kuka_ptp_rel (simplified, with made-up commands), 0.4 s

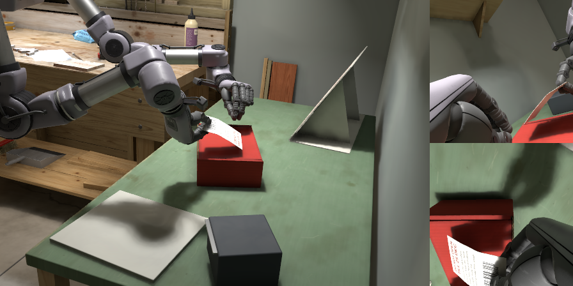R joints 4 6 114 42 -89 145, 510 -158 146, 62 77 -15, -22 -2 -97, 0, tips 15 40 124, 21 52 125, 5 50 125, -12 43 56, -28 40 51. L joints 32 -6 60 76 -72 -69, 598 -32 129, 4 -73 -68, -39 62 -68, 0, tips 15 -42 123, 21 -54 125, 5 -49 125, -11 -41 61, -27 -39 55. Torso joints 694. Base. Camera 442 -1133 515, 9 92 -39, 100 -7 5

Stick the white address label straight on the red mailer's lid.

R: PTP_REL {A1 2.30, A2 -9.41, A3 -1.57, A4 -9.28, A5 -3.58, A6 -1.60}
